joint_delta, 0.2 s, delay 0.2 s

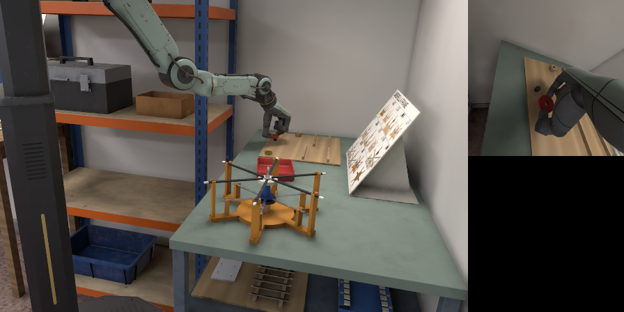R joints -8 30 58 5 -50 -7, 762 123 36, 0 0 -100, 97 23 0, 20, tips 23 29 129, 23 82 130, 8 54 76, -14 51 68. Torso joints 781. Base. Camera -128 -1138 470, 46 83 -32, 88 -48 3

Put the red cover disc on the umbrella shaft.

R522457590490451516485t501509497i501492498m500500500r500500500 B500500500
